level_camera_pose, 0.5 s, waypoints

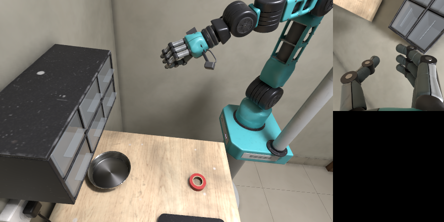R 38 292 534, -78 62 -6, -49 -66 -57, 26, tips 0 -22 121, 19 19 123, 0 19 123, -19 19 123. Camera 679, 7 68 73, 100 -10 0
R510573384422562494451434443026t500500500i500500500m500500500r500500500

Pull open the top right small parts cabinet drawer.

R488577368403522501478404482027t500501500i500501500m500501500r500501500
